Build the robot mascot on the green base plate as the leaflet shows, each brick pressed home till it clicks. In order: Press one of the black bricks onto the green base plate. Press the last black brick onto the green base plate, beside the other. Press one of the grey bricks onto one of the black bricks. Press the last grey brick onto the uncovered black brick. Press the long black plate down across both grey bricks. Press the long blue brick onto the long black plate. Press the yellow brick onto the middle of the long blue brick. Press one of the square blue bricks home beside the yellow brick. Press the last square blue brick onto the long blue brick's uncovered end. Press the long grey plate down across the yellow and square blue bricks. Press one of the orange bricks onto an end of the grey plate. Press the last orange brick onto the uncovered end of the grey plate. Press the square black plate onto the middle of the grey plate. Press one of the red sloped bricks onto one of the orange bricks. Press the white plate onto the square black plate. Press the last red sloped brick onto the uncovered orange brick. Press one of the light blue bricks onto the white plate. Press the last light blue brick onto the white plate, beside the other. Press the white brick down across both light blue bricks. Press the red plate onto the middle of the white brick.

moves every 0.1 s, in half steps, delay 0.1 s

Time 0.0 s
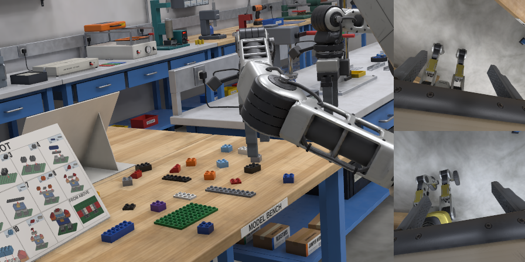C513 R573585633500600500530500596110e639544659 L525589581500600500529500596110e526553511

hold
R500496500 L500496500
R500484500e500484500 L500484500e500484500
R500466500e500466500 L500466500e500466500
R500454500e500454500 L500452500e500454500
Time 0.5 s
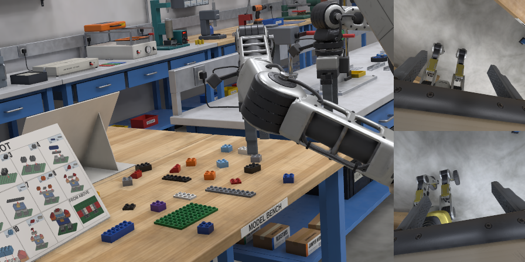C513 R573581633500600500530500596110e639541658 L525586581500600500529500596110e526549511

R500446500e500452497 L500446500e502452501
R500448500e500454497 L500448500e503454502
R500456500e501458498 L500456500e502458501
R500462500e500460500 L500464500e500460500
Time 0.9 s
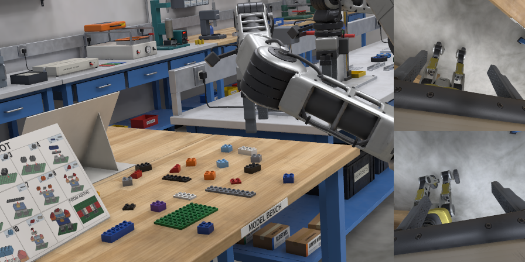C513 R573570633500600500529500596110e639531658 L525575581500600500529500596110e527539511

R500462500e500460500 L500462500e500460500
R500462500e499460502 L500462500e498460499
R500464500e500460503 L500464500e498460499
R500474500e499466504 L500474500e497466498
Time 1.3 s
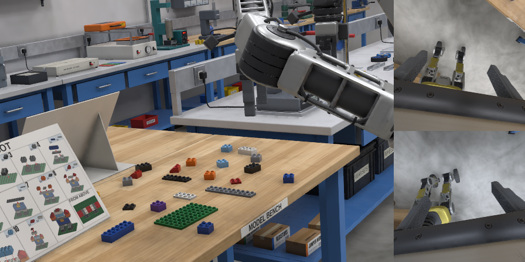C513 R573563632500600500530500596110e639525658 L525568581500600500529500596110e527533511

R500488500 L500488500
hold
hold
hold
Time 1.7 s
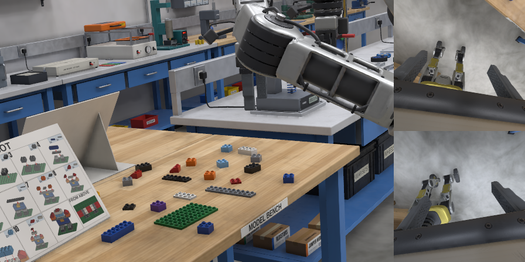C513 R573561633500600500530500596110e639520659 L525566581500600500529500596110e526529511

hold
L500498486
L498498467
L498498440e492490438
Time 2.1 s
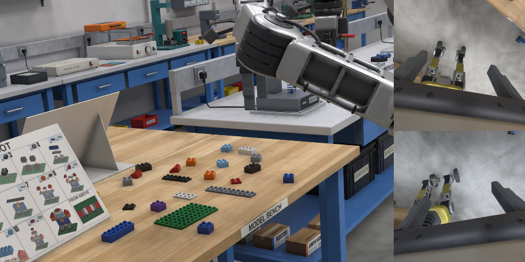C513 R574561633500600500530500596110e639520659 L525565579500600500529500596110e526529510

L497500417e496482414
L498500401e498490401
L498500394e499506397
L497500393e503514397
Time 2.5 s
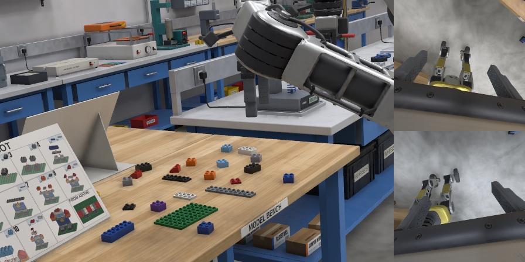C513 R574561632500600500530500596110e639520659 L525565558500600501529500596110e525527487

L497498393e509516399
L497498393e515520401
L498500391e524520402
L498500391e540512401
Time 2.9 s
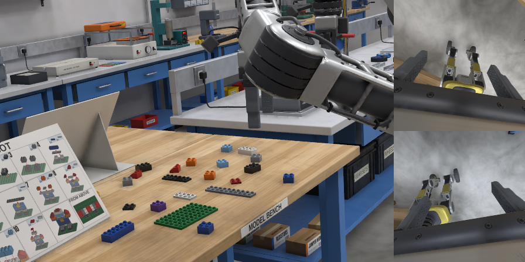C513 R573561632500600500530500596110e639520659 L524565535500600501529499596110e528531466

L497498393e546514406
L498498394e546526413
L498500394
L498500398
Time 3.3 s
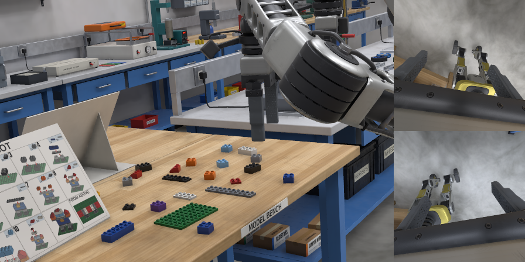C513 R574561632500600500530500596110e639520659 L524565515500600501529499596110e536534450

L496500407
L498500430
L498500454
L498498479
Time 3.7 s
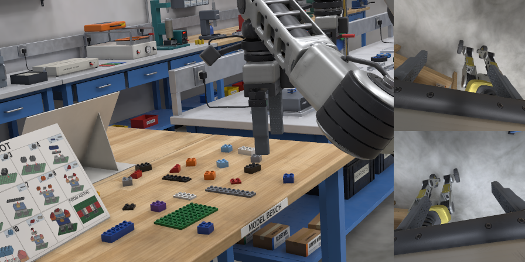C513 R574561632500600500530500596110e639520659 L523565497500600501529499596110e545543437

hold
hold
hold
B500500497
B500500490
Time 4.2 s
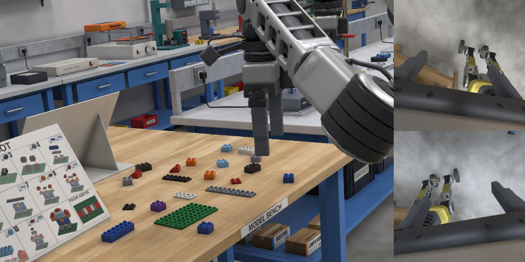C513 R574561632500600500530500596110e639520659 L523565496500600500529500596110e546544436

B500500479
L501500503 B500500467
R502500501 B500500456
B500500446
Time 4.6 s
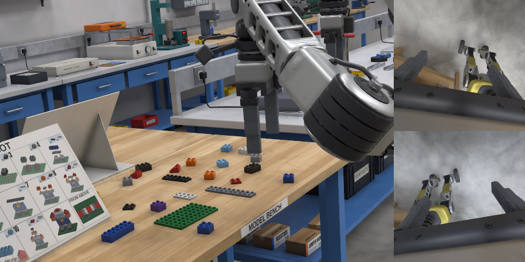C513 R579561635500600500535500594110e646520657 L521565501500600500535500594110e540544441

L499500502 B500500438
B500500431
R502500501 B500500426
B500500422
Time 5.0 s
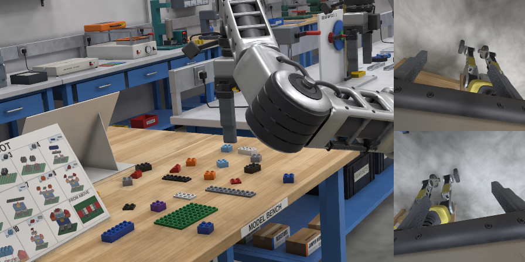C513 R596561641500600500551500586110e666520651 L515565520500600500551500586110e523544456

B500500421
B500500420
B500500422
B500500425
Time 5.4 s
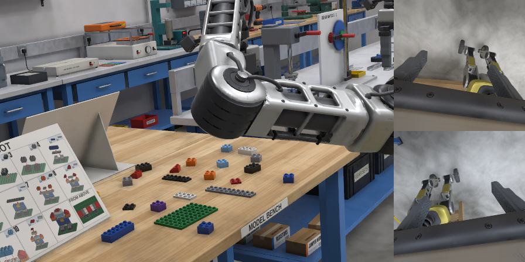C513 R620561643500600500570500572110e690521637 L512565545500600500570500572110e505544481

B500500430
B500500436
B500500444
B500500454
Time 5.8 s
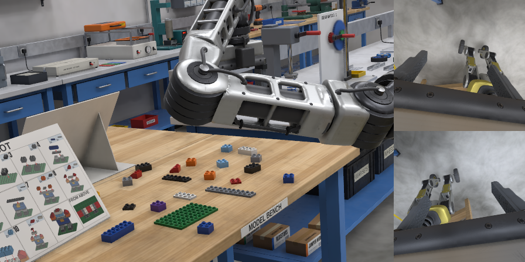C513 R643561640500600500584500554110e711521616 L516565569500600500584500554110e494544511

R498500500 B500500464
L500500498 B500500475
B500500487
R498498500 L500500498 B502500496
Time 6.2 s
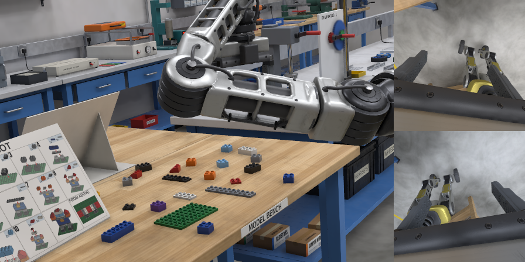C513 R652561638500600500589500546110e716521609 L519565579500600500589500546110e492544521

B509500500
B518500501
B528500501
B537500501
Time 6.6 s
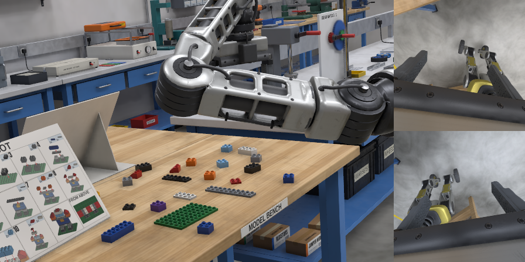C513 R651560640500600500589500545110e715520612 L518565582500600500589500545110e490544524

R498502502 B546500500
B553500500
B559500501
B563500502
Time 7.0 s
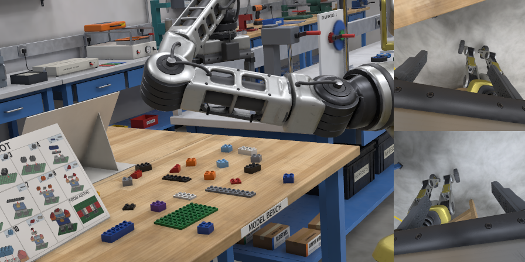C513 R642560657500600500589500545110e706520628 L509565598500600500589500545110e482544541

B567500501
B569500501
B570500501
B570500501
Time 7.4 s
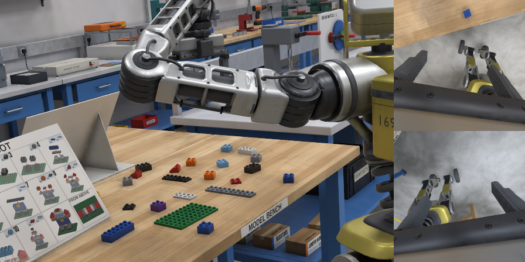C513 R629561683500600500589500546110e693520654 L496565623500600500589500546110e469544565

L500500498 B568500501
B565500501
B560500501
B554500501
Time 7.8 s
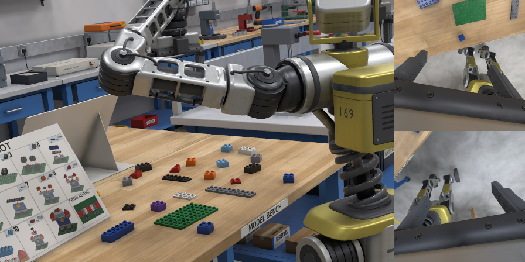C513 R615561709500600500589500546110e679520680 L482565649500600500589500546110e456544591

B547500501
B539500501
B531500501
B522500500
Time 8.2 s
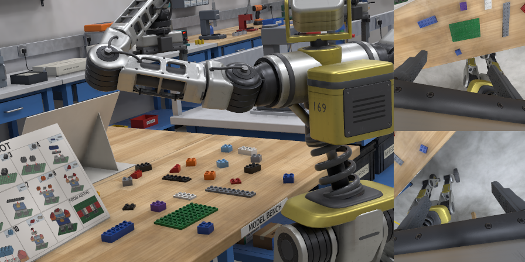C513 R605561727500600500589500546110e670520699 L473565667500600500589500546110e446544609

B512500500
B504500502
B500500507
B499500514
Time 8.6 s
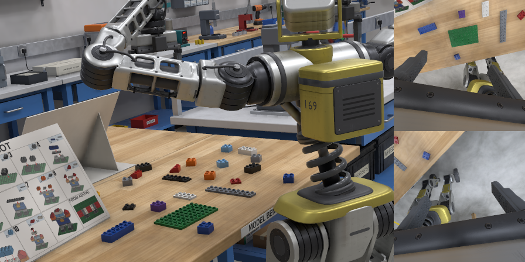C513 R602561733500600500589500546110e667520705 L470565672500600500588500547110e443544614

B500500522
B501500531
B501500539
R498500500 B500500546
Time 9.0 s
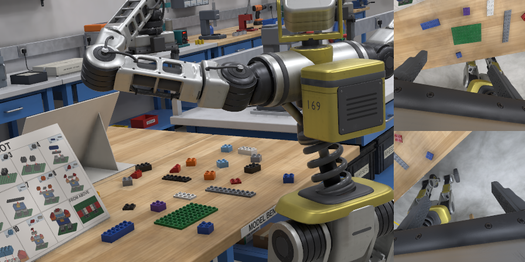C513 R596561734500600500586500552110e662520710 L468565666500600500585500552110e445544606

L500500498 B500500552
B500500558
B500500564
B500500569
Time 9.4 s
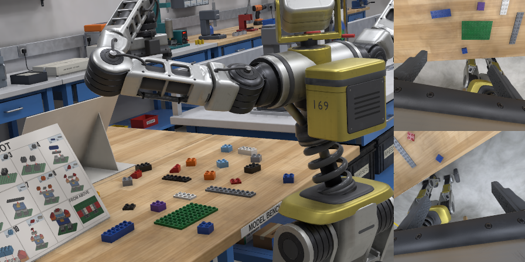C513 R581561737500600500577500564110e650520723 L465565650500600500577500564110e451544587

L500500498 B500500574
B500500578
B500500581
R498500500 Le503496495 B500500582
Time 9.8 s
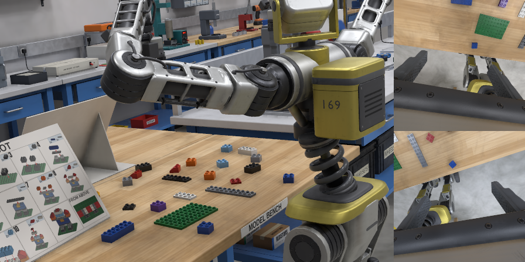C513 R556561737500600500559500581110e623520742 L465565623500600500558500581110e469544556

B500500584
B500500585
B500500585
B500500583
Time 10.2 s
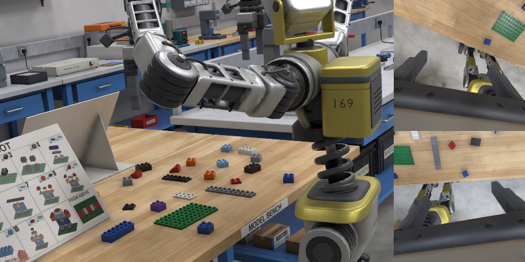C513 R531561730500600500537500593110e595520752 L471565598500600500537500593110e493543534

B500500582
L500500500 B500500579
B500500576
B500500572
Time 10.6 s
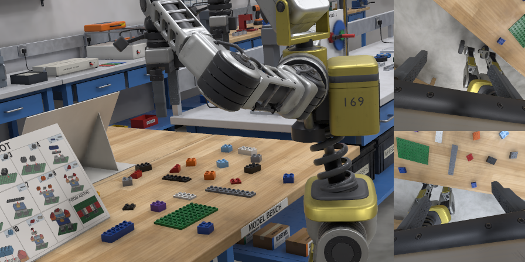C513 R510561718500600500513500599110e567520755 L484565575500600500513500599110e520543518

R501500501 B500500567
B500500562
B500500556
B500500549
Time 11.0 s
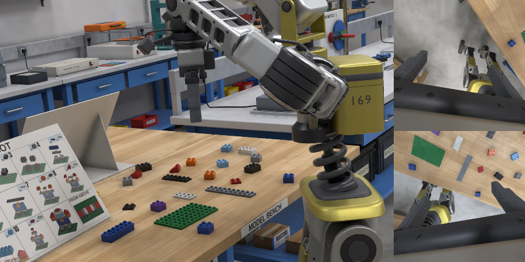C513 R496561705500600500494500600110e545520752 L497565560500600500494500600110e543543511

L498500501 B500500542
B500500535
R501500502 B500500527
B500500519
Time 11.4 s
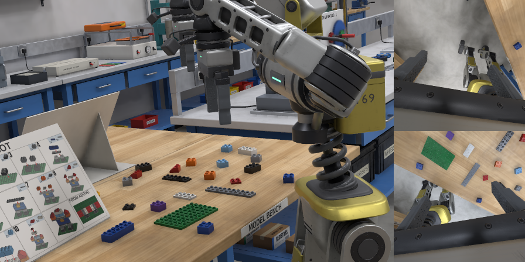C513 R489561697500600501483500599110e535520750 L506565552500600500483500599110e554543509

B500500511
R501500502 L498500501
hold
hold
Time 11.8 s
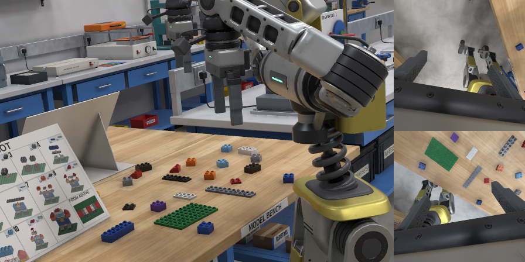C513 R487561694500600500479500598110e531520748 L509565550500600500479500598110e559543509

hold
hold
R495494513501504497460
R490488529500510496500
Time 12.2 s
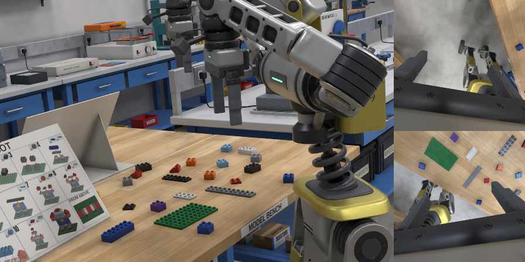C513 R487560694500600501480500598110e531520749 L509565550500600500479500598110e558543509

R482482555501520493500
R478478578502528490500e512508507
R478482593501534488500e528496502
R486492598500536491500e542488500
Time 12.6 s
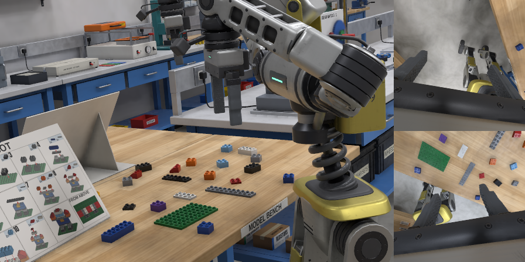C513 R482556710508600500499500600070e534522750 L509565550500600500479500598110e559543509

R499514598500536496500e555492502
R512534599502536499500e560510513
R525556588504532503500e566520517
R535572572504528505500e574520511
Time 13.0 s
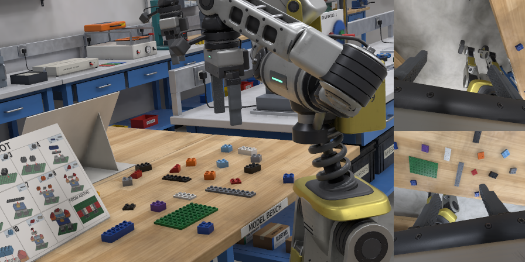C513 R483561728509600497522501598070e543522752 L509565550500600500479500598110e559543509

R542582559503526505500e579522506
R548584552503522505500e576528505
R549588545503518505500e570530502
R549590541504518505500e566524494
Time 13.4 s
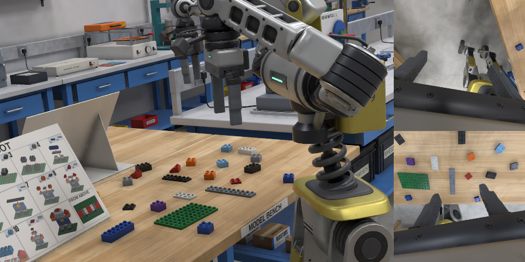C513 R494581741504600497540501592070e563530754 L509565550500600500479500598110e559543509

R549590536504516503500e561514488
R552590533504516503500
R553592532501516502500
R553592532501516502500
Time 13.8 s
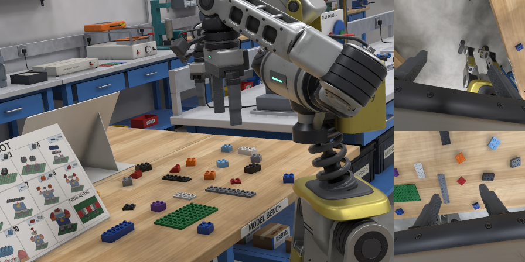C513 R505600748502600499551500586070e574532751 L509565550500600500479500598110e559543509

R552592530503514501500
R552592528503514501500
R552592528501514502500
R553592526501514502500
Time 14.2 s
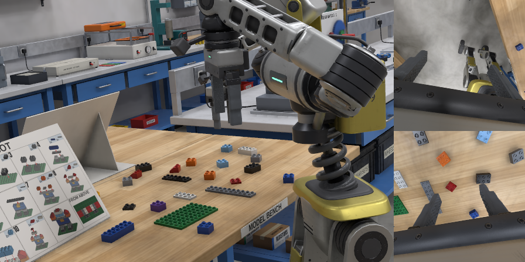C513 R516621755500600499560500580070e580534749 L509565550500600500479500598110e559543509

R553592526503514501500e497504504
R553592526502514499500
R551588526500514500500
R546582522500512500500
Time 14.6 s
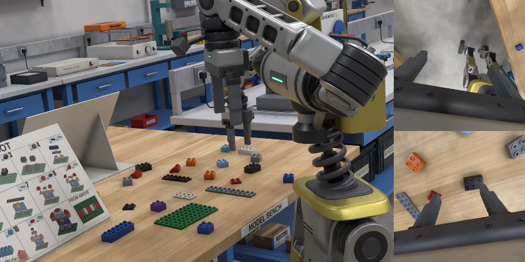C513 R527640760500600500568500574070e579536751 L509565550500600500479500598110e559543509

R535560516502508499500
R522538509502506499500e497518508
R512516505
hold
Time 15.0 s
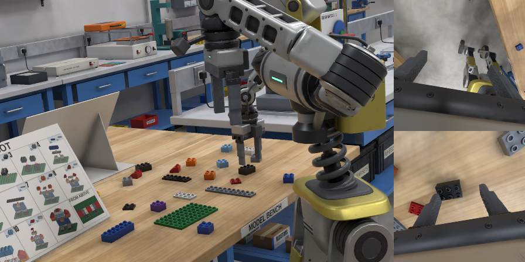C513 R532650762500600500571500570070e577539752 L509565550500600500479500598110e559543509

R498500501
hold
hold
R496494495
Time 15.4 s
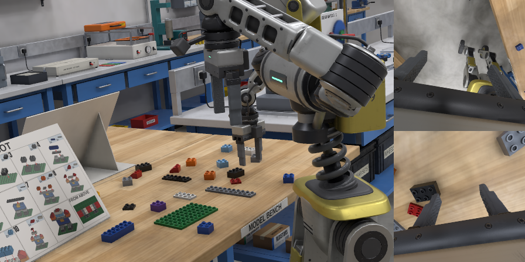C513 R532650763500600500571500570070e577540753 L509565550500600500479500598110e559543509

R486486489
R472476478500502500500
R458472469498504501500
R452492466
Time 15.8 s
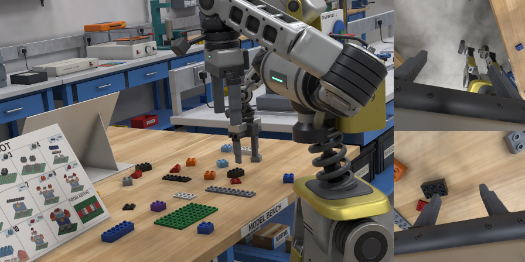C513 R526645758500600500572500569070e576538753 L509565550500600500479500598110e559543509

R452516466500502500500
R463522474500502500500
R479516484500502500500
R490508494e494512505
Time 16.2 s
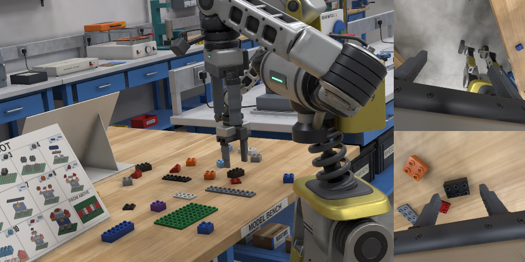C513 R519648753500600500573500568070e569542757 L509565550500600500479500598110e559543509

hold
hold
hold
R503514501500500500493
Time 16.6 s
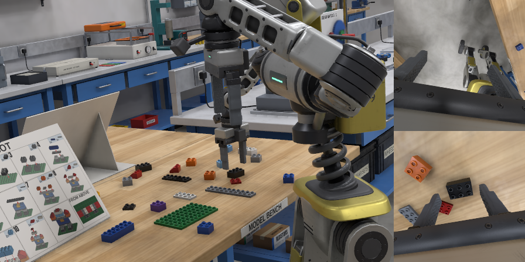C513 R518649753500600500573500568070e569543757 L509565550500600500479500598110e558543509

R504528500500500500492
R503534501
R500528500
R500516500
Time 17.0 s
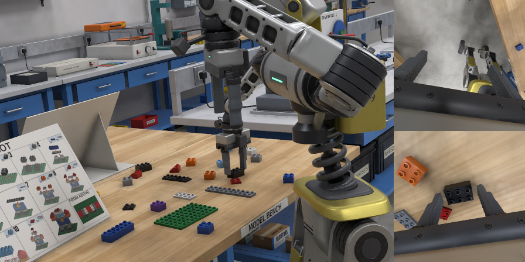C513 R519655753500600500573500568062e565545759 L509565550500600500479500598110e558543509

R500506500
hold
R500500500500500500460
R500500500500500500460
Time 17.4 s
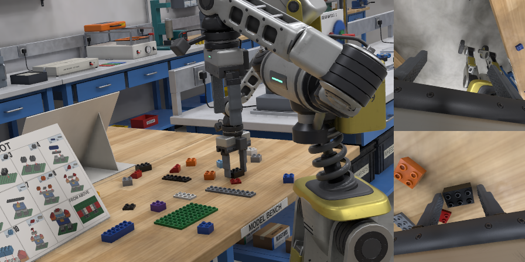C513 R519656753500600500573500568062e565546759 L509565550500600500479500598110e559543509

R500500500500500500460
R500500500500500500490
R500500500500500500490
R500500500500500500490
R500498500
R500486500
R499470498
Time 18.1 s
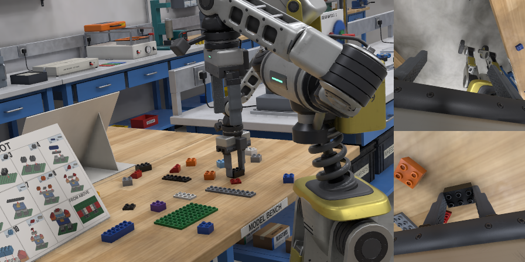C513 R519655753500600500573500568046e565545759 L509565550500600500479500598110e559543509

R492452488500506500500e528486489
R478440477500514500500e522490489
R463448460500524500500e504500498
R451464446499532498500
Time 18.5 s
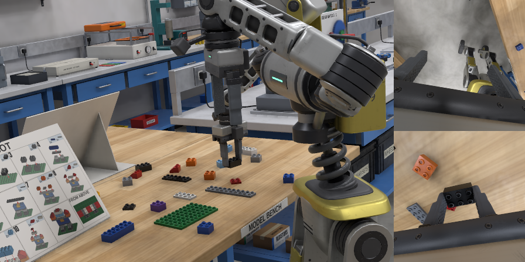C513 R514644748500600500580500560046e569543757 L509565550500600500479500598110e559543509

R443476439497536499500
R443480437498538501500
R445484433500538500500
R446488431500536500500
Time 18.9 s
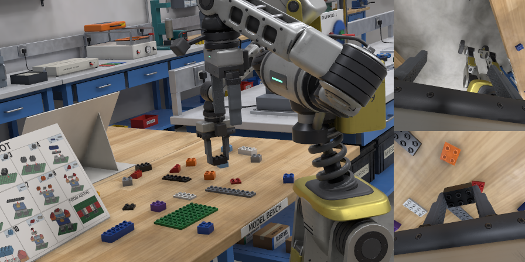C513 R504639737500600500592500540046e562546760 L509565550500600500479500598110e559543509

R446492426500536500500
R446492422500538500500
R450494415500538500500
R453498412498538501500
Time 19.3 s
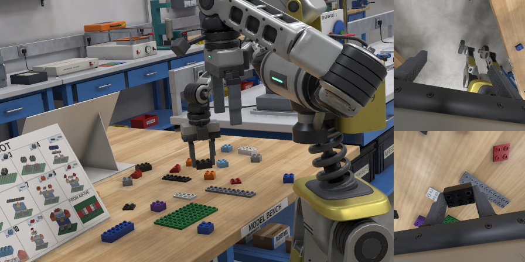C513 R493637721501600500599499514046e546554763 L509565550500600500479500598110e559543509

R456502406499538503500
R459504402500538500500
R465508401500536500500
R468512402500536500500e398546456
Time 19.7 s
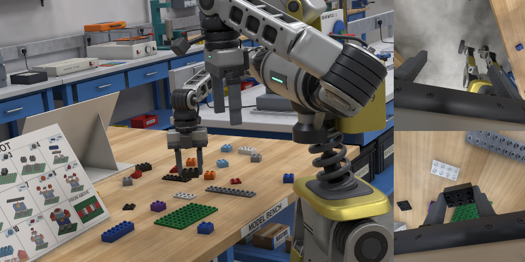C513 R483638700500600500599500487046e525565760 L509565550500600500479500598110e559543509

R472514407498538501500e404536444
R476516409498538501500e416538441
R479520417500538500500e426538440
R481524420500538500500
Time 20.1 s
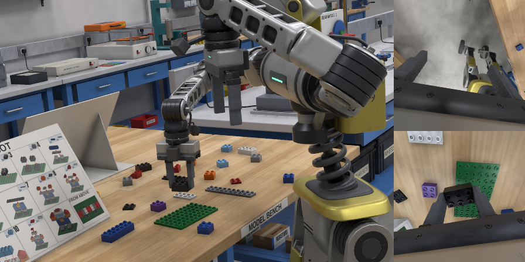C513 R478641680500600500592500460046e504574749 L509565550500600500479500598110e559543509

R482530426500536500500
R486534435500530500500
R492534461498520501500
R497528484
